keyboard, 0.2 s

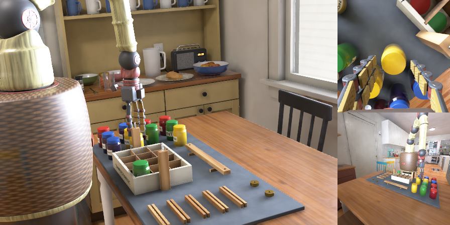R -167 491 1578, 0 100 -1, -39 -1 -92, 66. Camera 608, -2 26 96, 100 7 0

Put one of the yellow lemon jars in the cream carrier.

> f8
